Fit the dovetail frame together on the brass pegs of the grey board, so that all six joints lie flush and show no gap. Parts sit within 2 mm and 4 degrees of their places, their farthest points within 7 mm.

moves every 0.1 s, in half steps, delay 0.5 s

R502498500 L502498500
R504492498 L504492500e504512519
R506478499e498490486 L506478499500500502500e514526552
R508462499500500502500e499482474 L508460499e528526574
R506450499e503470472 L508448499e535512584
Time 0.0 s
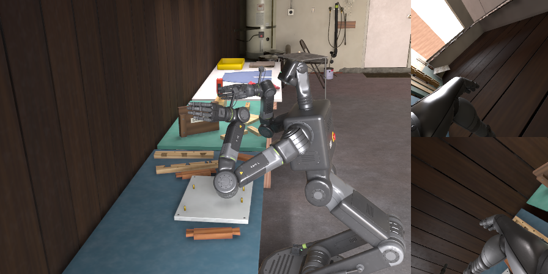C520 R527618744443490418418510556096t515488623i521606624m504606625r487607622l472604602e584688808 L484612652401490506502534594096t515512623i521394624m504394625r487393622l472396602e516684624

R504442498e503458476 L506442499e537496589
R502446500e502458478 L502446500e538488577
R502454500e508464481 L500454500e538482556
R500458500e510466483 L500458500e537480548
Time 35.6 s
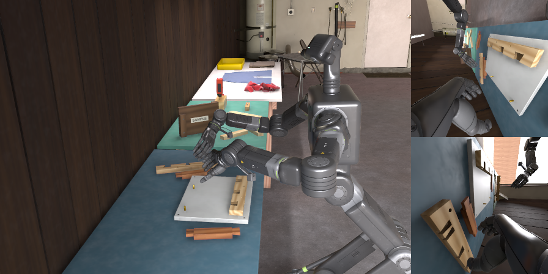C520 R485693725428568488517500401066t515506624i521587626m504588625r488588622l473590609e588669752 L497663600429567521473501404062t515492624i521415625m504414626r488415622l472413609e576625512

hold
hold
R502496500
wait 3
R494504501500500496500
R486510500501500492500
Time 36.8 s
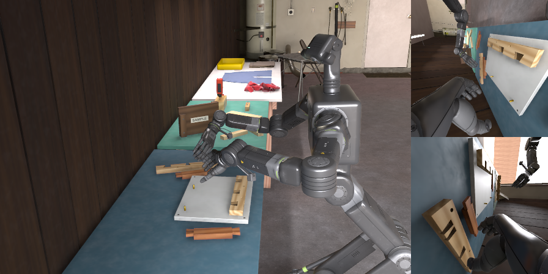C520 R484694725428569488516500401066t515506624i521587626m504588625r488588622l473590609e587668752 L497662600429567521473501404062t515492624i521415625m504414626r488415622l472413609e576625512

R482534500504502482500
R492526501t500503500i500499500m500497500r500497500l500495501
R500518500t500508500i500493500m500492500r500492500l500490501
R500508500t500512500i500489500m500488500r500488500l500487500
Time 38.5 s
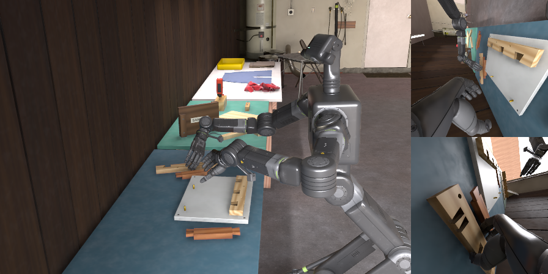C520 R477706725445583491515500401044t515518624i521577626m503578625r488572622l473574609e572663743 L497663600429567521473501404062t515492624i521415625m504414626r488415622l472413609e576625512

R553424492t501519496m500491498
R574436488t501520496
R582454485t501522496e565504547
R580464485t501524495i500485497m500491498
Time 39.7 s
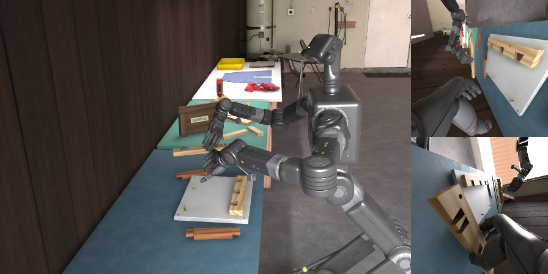C520 R501681720445583492515500401045t515516624i521577626m504577625r488569622l473572609e593662760 L497662600429567521473501404062t515492624i521415625m504414626r488415622l472413609e576625512

B497516501
B495528501
B493539501
B492547501
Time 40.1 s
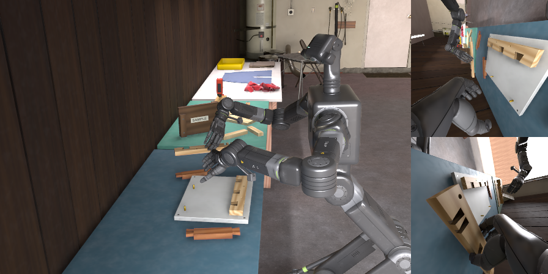C520 R501681720445583491515500401045t515516624i521577626m504577625r488569622l473572609e593662760 L497663600429567521473501404062t515492624i521415625m504414626r488415622l472413609e576625512

B491554502
B490557502
B489558502
B490557502
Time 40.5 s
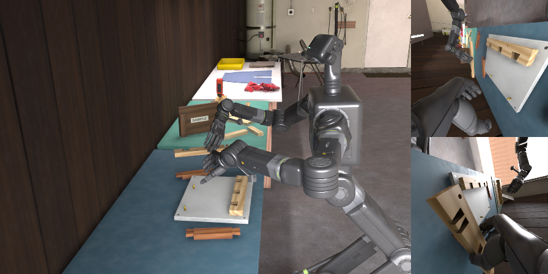C520 R501681712445583491515499401045t515516624i521577626m504577625r488569622l473572609e592662749 L497662592428567520473500404062t515492624i521415625m504414626r488415622l472413609e577625500

B491554502
B492548501
B493539501
L501496506 B494529501
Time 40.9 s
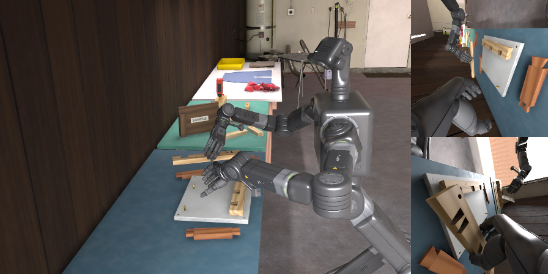C520 R501681686445583491516500401045t515516624i521577626m504577625r488569622l473572609e592662723 L498663566428567520473501404062t515492624i521415625m504414626r488415622l472413609e577625475

B496519501
hold
R502500504
hold
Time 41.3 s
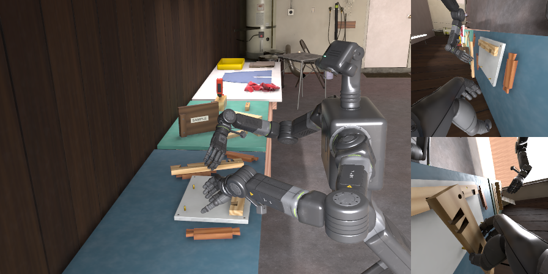C520 R501681662445583491516500401045t515516624i521577626m504577625r488569622l473572609e592662702 L498663542428567520474501403062t515492624i521415625m504414626r488415622l472413609e578625453

hold
L501500494500498500500
hold
hold
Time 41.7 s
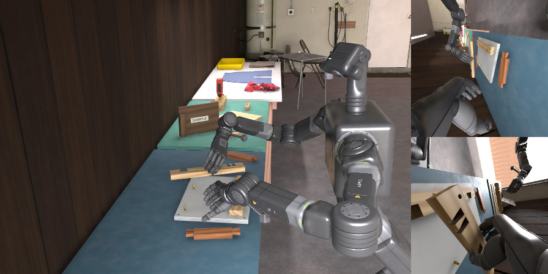C520 R501681655445583491516500401045t515516624i521577626m504577625r488569622l473572609e592662697 L499662535428567520474501403062t515492624i521415625m504414626r488415622l472413609e579625448

hold
hold
R494500497500504500500
R489502491500510500500
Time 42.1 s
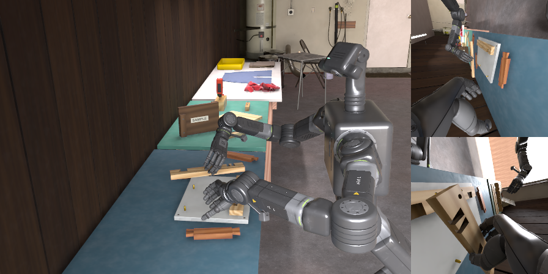C520 R501681656445583491516500401045t515516624i521577626m504577625r488569622l473572609e592662697 L499662536428567519475500403062t515492624i521415625m504414626r488415622l472413609e579625448

R485504486500520502500
R487504489500528502500
R489504489500534500500
R491504491500538500500
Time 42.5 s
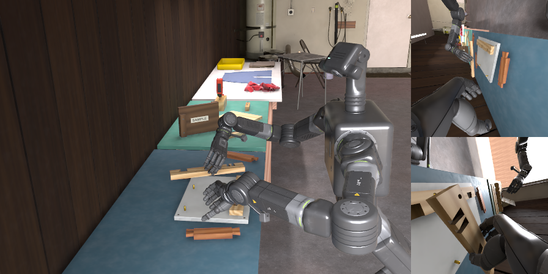C520 R501681655445583491516500401045t515516624i521577626m504577625r488569622l473572609e592662696 L499662535428567519475500403062t515492624i521415625m504414626r488415622l472413609e579625448

R491504489500538502500
R491504489500538502500
R489502489500538502500
R489500491500538502500
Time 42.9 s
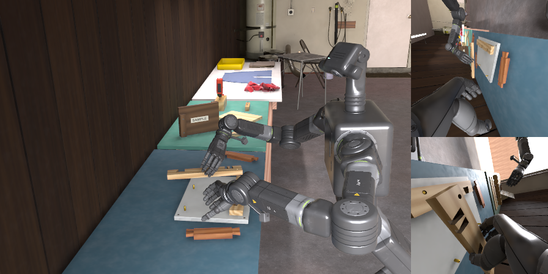C520 R498683653444583500500500400045t515516624i521577626m504577625r488569622l473572609e593664695 L499662535428567519475500403062t515492624i521415625m504414626r488415622l472413609e579625448

R489502491500538502500
R489504491500538502500
R489504489500538500500
R489502491500538500500
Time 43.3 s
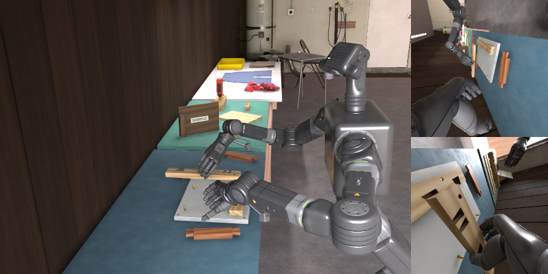C520 R496684652446583515472500404045t515516624i521577626m504577625r488569622l473572609e594667694 L499662535428567519475500403062t515492624i521415625m504414626r488415622l472413609e579625448

R489502491502536502500
R489502491502538502500
R489504493502538502500
R487502493500538502500
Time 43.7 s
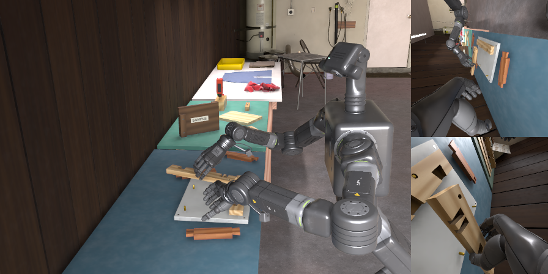C520 R493685650451582530447499415045t515516624i521577626m504577625r488569622l473572609e591671689 L499662535428567519475500403062t515492624i521415625m504414626r488415622l472413609e579625448

R489504493500538500500
R489504493502538500500
R489504493502538500500
R489504493502538500500
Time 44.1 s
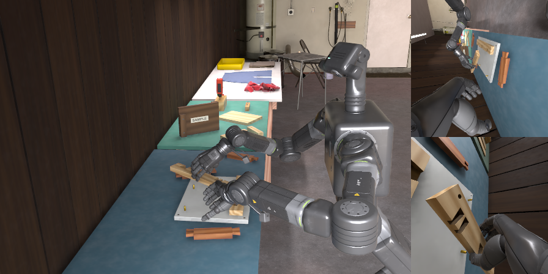C520 R491686648461582542426499433045t515516624i521577626m504577625r488569622l473572609e587675681 L499662535428567519475500403062t515492624i521415625m504414626r488415622l472413609e579625448

R489504493502538502500
R489506493500538502500
R489506493500538500500
R489506495502536500500
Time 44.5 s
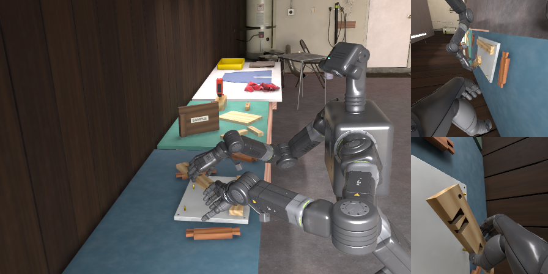C520 R489687647474581552410500456045t515516624i521577626m504577625r488569622l473572609e581678671 L499662535428567519475500403062t515492624i521415625m504414626r488415622l472413609e579625448

R487508494502538500500
R487512494502536500500
R487518493500528500500
R487524493500520500500
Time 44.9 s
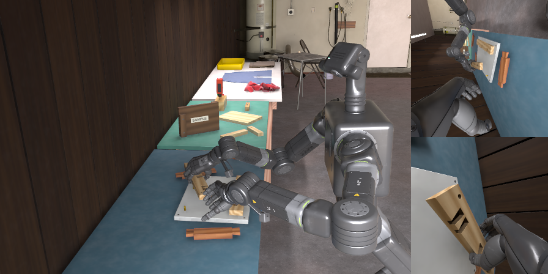C520 R487689646489581557402499483045t515516624i521577626m504577625r488569622l473572609e575679661 L499663535428567519475500403062t515492624i521415625m504414626r488415622l472413609e579625448

R492520495
R498512498
hold
hold
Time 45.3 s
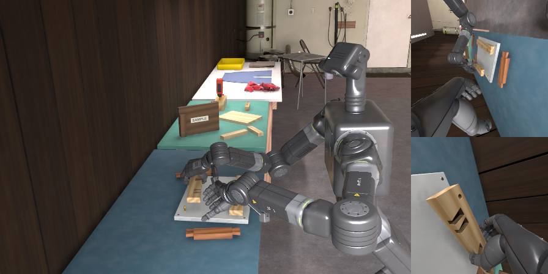C520 R484691644505581559400499509045t515516624i521577626m504577625r488569622l473572609e569677652 L499663535428567519475500403062t515492624i521415625m504414626r488415622l472413609e579625448

hold
hold
hold
hold
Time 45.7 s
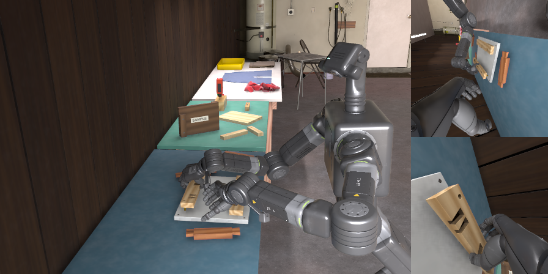C520 R482695643509581559401500515045t515516624i521577626m504577625r488569622l473572609e568677649 L499663535428567519475500403062t515492624i521415625m504414626r488415622l472413609e579625448

Rt500526494i499484497m501490498
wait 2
R502502502498502500500
R502504504496502500500
R502506504
R502506504
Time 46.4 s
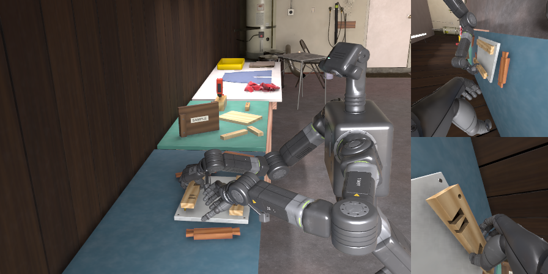C520 R482695643508581559401500515045t515516624i521577626m504577626r488569622l473572609e568677649 L499663535428567519475500403062t515492624i521415625m504414626r488415622l472413609e579625448

R502510502
R502512500
R502516500t502525494m500489497
R502516502
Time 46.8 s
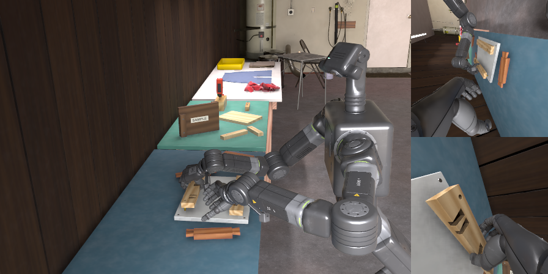C520 R482696643509582557401500516045t514517624i521577626m504578626r488569622l473572609e568677649 L499663535428567519475500403062t515492624i521415625m504414626r488415622l472413609e579625448

R502514502
R502512502
R502510502
R502510502
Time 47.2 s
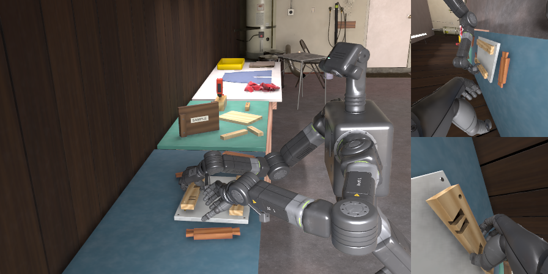C520 R482699643509582557401500516045t514517624i521577626m504577626r488569622l473572609e569678649 L499663535428567519475500403062t515492624i521415625m504414626r488415622l472413609e579625448

Rt503527494
hold
hold
R502506502t502514498i500492499m500495499
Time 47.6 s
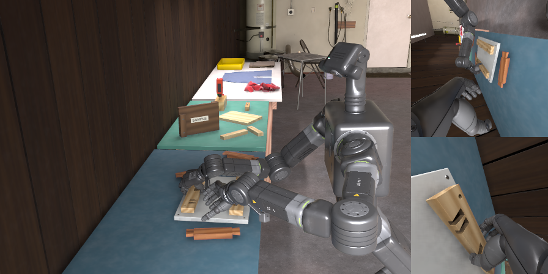C520 R482702643509582557401500516045t514516624i521577626m504577626r488569622l473572609e570678649 L499662535428567519475500403062t515492624i521415625m504414626r488415622l472413609e579625448

R502502502t499500500i500500501m500499500
R502500502t500499500i500501500m500501500r500501500l500501500
R502498502t500499500i500501500m500502500r500502500l500502500
Rt500499500i500502500m500502500r500503500l500503500
Rt500498500i500503500m500503500r500504500l500504500
Rt501492500i500508500m500507500r500512500l500512500
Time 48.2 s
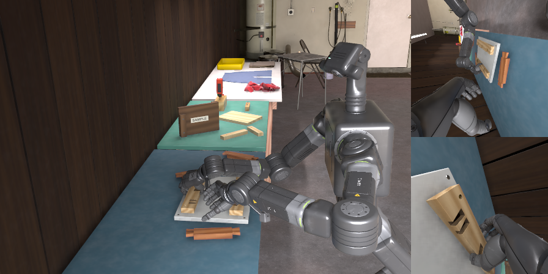C520 R482702643509581557401499516047t514515624i520577626m504577625r488569622l473572609e570678649 L499662535428567519475500403062t515492624i521415625m504414626r488415622l472413609e579625448

Rt501494500m500506500r500513500l500513500
Rt501497500i501504500
Rm500501500
hold
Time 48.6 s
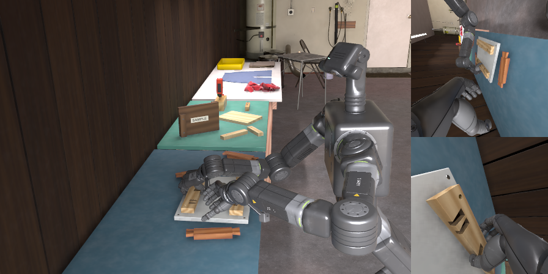C520 R482702643509582557401500516051t514513624i520579626m504580626r488572622l472575609e570678649 L499662535428567519475500403062t515492624i521415625m504414626r488415622l472413609e579625448

R502494500
R502488498i500499499
R502468498
R506440499
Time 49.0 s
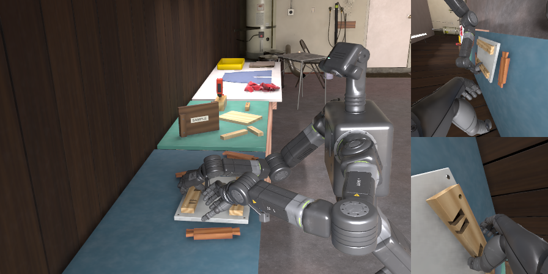C520 R482702644509582557401500516063t515508624i521586626m504586626r488585622l472588609e570678649 L499662535428567519475500403062t515492624i521415625m504414626r488415622l472413609e579625448

R516426518498502502500t500502500i500499500m500499500r500498500l500498500
R535432552496508504500t501508500i500496500m500498499
R550450580491518507500t500503500i500498500m500498500l500498500
R553470588487528509500t500505500i500496500m500498500e529508551
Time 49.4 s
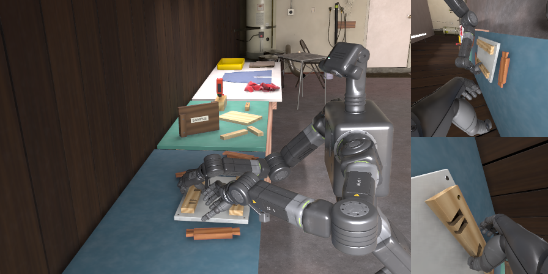C520 R482700643509582557401500516062t515508624i521585625m504586626r488585622l472588609e569678649 L499663535428567519475500403062t515492624i521415625m504414626r488415622l472413609e579625448

R547484584487534511500t500498500i500501500
R540490573487536513500t500498500
R535490564488534515500
R535492562488534515500
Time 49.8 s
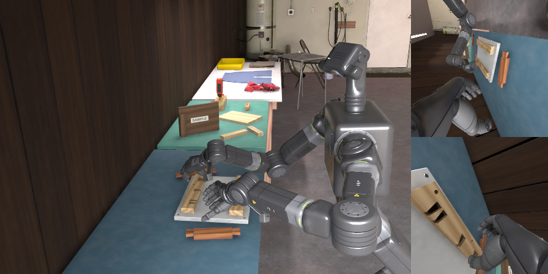C520 R488686652510584554402498522055t515513624i521582625m504584625r488584622l472586609e570677655 L499663535428567519475500403062t515492624i521415625m504414626r488415622l472413609e579625448

R535492564488534515500
R537494564489536513500
R537492564489536513500
R537492564488536515500
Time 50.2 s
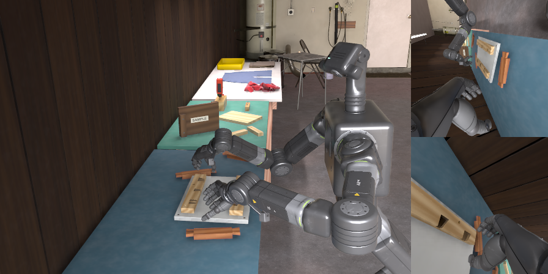C520 R497684667514590542411492545056t515512624i521583625m504583625r488583622l472585609e576679662 L499662535428567519475500403062t515492624i521415625m504414626r488415622l472413609e579625448

R535492562490534517500
R536494560490534515500
R537492562492536515500
R537492564492536515500
